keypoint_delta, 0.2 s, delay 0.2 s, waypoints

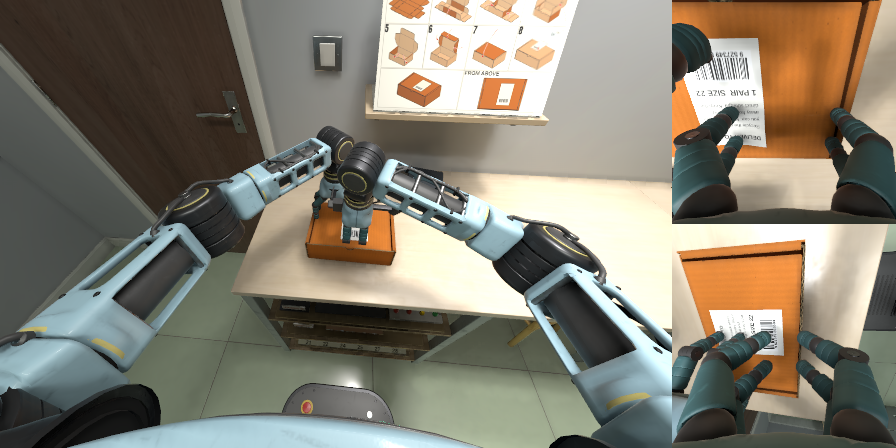R 49 446 356, 3 98 17, -12 18 -98, 26, tips 19 -21 131, 19 21 131, -19 21 131, -19 -21 131. L 0 488 460, 1 100 1, -99 1 12, 95, tips 18 56 131, 19 -55 131, -19 -56 131, -19 56 131. Base. Camera 575, 0 76 65, 100 0 0

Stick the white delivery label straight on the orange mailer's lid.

R501501501500501497501499506t500500500i500500500m500501500r500500500 L502507500499498500490502499t500500500i500499499m500502501r500499501 B500500500
